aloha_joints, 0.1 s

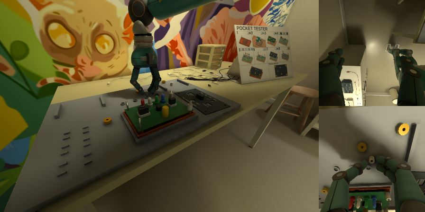R joints 100 63 -84 93 -90 74 -38, 544 -213 37, 0 0 -100, 0 -100 0, 19, tips 0 -19 146, 12 18 147, -12 17 147. L joints 67 131 -28 95 -55 105 -85, 338 506 386, 0 0 -100, 0 -100 0, 126, tips 0 75 145, 12 -74 147, -12 -74 147. Torso joints 398. Base. Head -31 31. Camera 175 -47 207, 73 -44 -51, -52 -86 0
[1.171, 2.283, -0.491, 1.659, -0.954, 1.825, -1.485, 1.00, 0.000, 0.075, 0.145, 0.012, -0.074, 0.147, -0.012, -0.074, 0.147, 1.745, 1.095, -1.459, 1.618, -1.575, 1.299, -0.656, 0.15, 0.000, -0.019, 0.146, 0.012, 0.018, 0.147, -0.012, 0.017, 0.147, 0.398, 0.000, 0.000, 0.000, -0.544, 0.540]

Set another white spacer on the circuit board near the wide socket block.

[1.171, 2.283, -0.491, 1.659, -0.954, 1.825, -1.485, 1.00, 0.000, 0.075, 0.145, 0.012, -0.074, 0.147, -0.012, -0.074, 0.147, 1.736, 1.090, -1.463, 1.613, -1.583, 1.289, -0.657, 0.15, 0.000, -0.019, 0.146, 0.012, 0.017, 0.147, -0.012, 0.017, 0.146, 0.398, 0.000, 0.000, 0.000, -0.542, 0.540]
